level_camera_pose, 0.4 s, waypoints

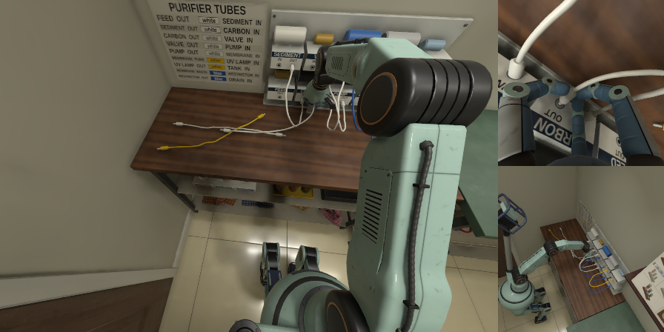R 268 519 595, 10 95 29, -99 12 -5, 8, tips 0 -26 132, 4 -2 133, -6 -3 133. Base. Head 6 60. Camera 566, 0 87 50, 100 0 0
R567630399510595529401512495008t500500500i500500500m500500500 B500500500 E500500

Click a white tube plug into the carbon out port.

R567630400509595530401512492023t500513493i476490475m525491475
